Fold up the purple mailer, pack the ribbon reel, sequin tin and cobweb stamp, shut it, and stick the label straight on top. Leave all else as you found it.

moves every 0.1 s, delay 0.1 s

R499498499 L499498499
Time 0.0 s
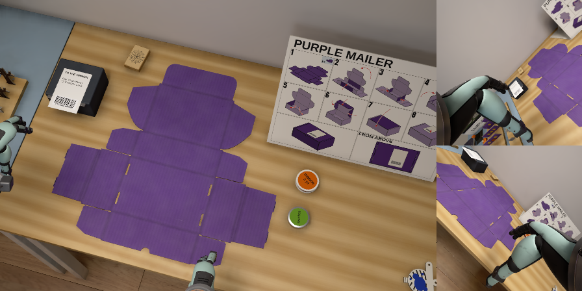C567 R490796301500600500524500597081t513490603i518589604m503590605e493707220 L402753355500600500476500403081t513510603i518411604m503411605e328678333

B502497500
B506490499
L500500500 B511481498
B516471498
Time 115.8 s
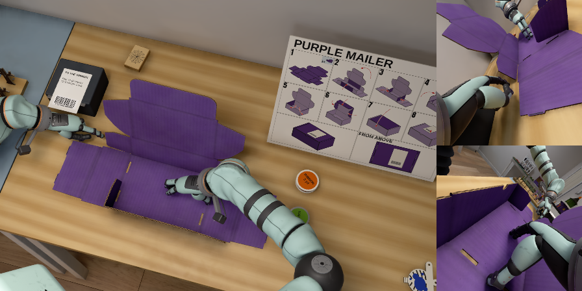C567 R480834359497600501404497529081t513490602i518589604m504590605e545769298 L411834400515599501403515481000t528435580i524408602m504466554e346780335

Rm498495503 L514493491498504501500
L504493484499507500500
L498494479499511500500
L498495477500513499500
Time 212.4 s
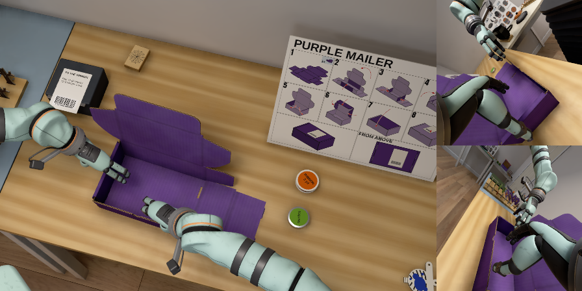C567 R466803335490599510426486566050t512508604i518570606m503571606e548753274 L432807366504600506407501537081t513510603i518411604m504410605e348733351

hold
hold
hold
hold
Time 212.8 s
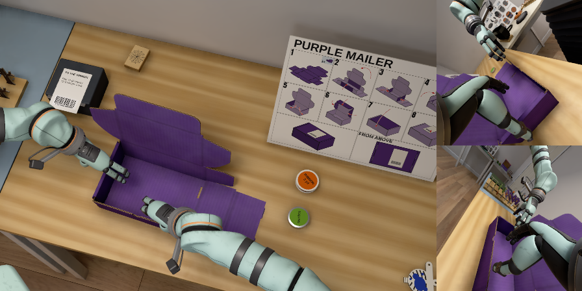C567 R466803335489599510426486566050t512508604i518570606m503571606e548753274 L433808366503600506407501537081t513510603i518411604m504410605e348733351

hold
hold
hold
hold
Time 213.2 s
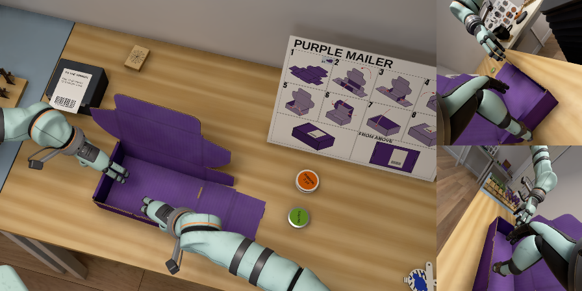C567 R466803335489599510426486566050t512508604i518570606m503571606e548753274 L433807366504600506407501537081t513510603i518411604m504410605e348733351

hold
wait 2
R519501493 L516502497500498500500
R538504487 L532506495500495500500
R544505484 L535510495501494500500
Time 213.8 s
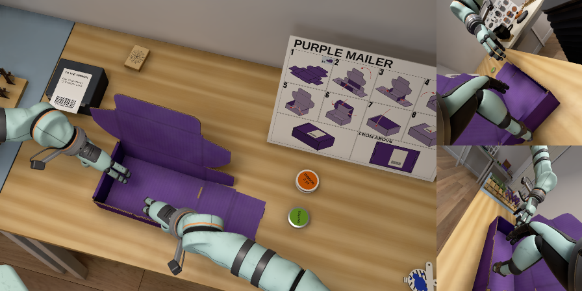C567 R471803334490599510426486566050t512508604i518570606m503571606e551751266 L437809365504600505406501535081t513510603i518411604m504410605e355733353

R542507483 L530515495501496500500
R535512480499501500500 L518525497
R528517476499504499500 L507534499500498499500
R520522472500506499500 L502537499
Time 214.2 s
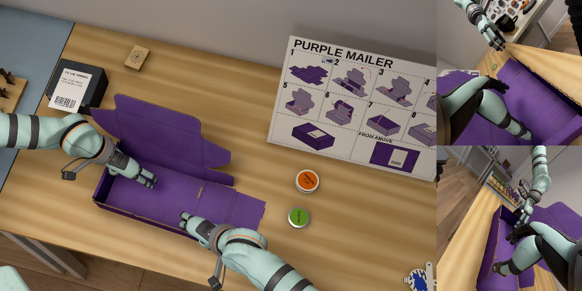C567 R488807327489599510427485566050t512508604i518570606m503571606e555748254 L448816364502600506405501531081t513510603i518411604m504410605e363737354

R514524471500507500500 L500534499
R508515481 L500526498
L499518498
L499513500501500500500
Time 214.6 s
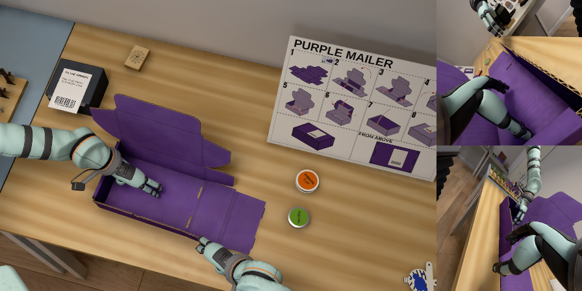C567 R495817316490599511433485572050t512508604i518570606m503571606e556747242 L449831364503600505404501529081t513510603i518411604m504410605e367748355

L499509500
L498508500t499500500
Lm499500501
L499508500
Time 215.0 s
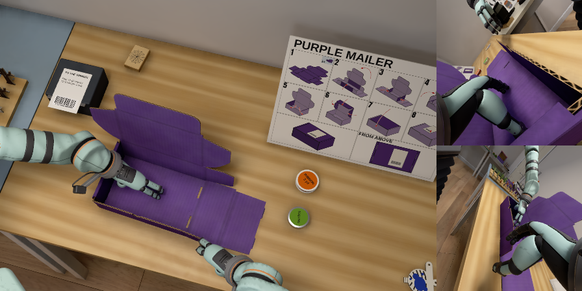C567 R495816316490599511432486572050t512508604i518570606m503571606e556747242 L449834364504600506404502529081t513511603i518411604m504410605e367750355

hold
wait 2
R500499501
R499499502 Lm499499502
R499499502
